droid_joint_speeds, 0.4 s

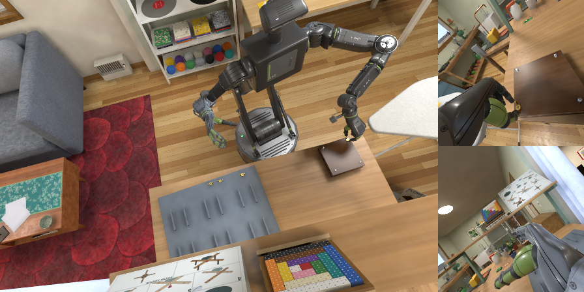R joints -24 27 72 142 86 -49 58, 316 -398 1211, 79 61 -8, 60 -73 32, 96, tips 15 -12 123, 21 106 124, 4 106 125, -13 107 122, -28 104 102. L joints 94 42 -110 112 48 -71 94, 511 166 931, 0 -1 -100, -98 -20 0, 9, tips 15 -30 124, 15 -64 126, 6 -43 74, -10 -41 66, -21 -39 59. Torso joints 442. Base. Camera 813 -540 2226, -42 7 -91, 44 89 -14

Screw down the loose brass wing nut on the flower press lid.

[0.00, -0.01, 0.00, 0.00, 0.00, 0.00, -0.01, 0.00, 0.000, 0.000, 0.000, 0.000, 0.000, 0.000, 0.000, 0.000, 0.000, 0.000, 0.000, 0.000, 0.000, 0.000, 0.000, -0.17, -0.52, 0.23, -0.51, 0.45, -1.07, 1.33, 0.91, 0.000, 0.000, 0.000, 0.000, 0.000, 0.000, 0.000, 0.000, 0.000, 0.000, 0.000, 0.000, 0.000, 0.000, 0.000, 0.002, 0.000, 0.000, 0.000]
